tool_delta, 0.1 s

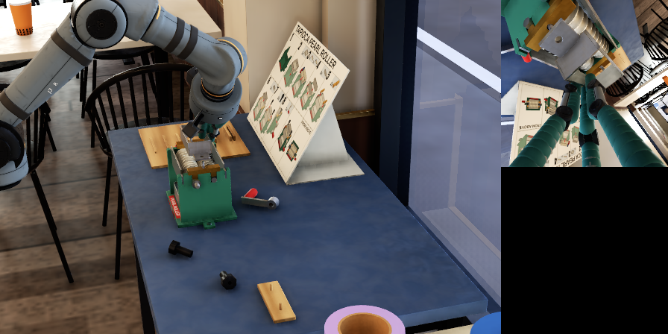R -117 704 1647, -16 75 64, -97 -1 -23, 8. Base. Camera 880, -2 43 90, 100 4 0

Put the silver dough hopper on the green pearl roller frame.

R500500502499499499492 B500500500
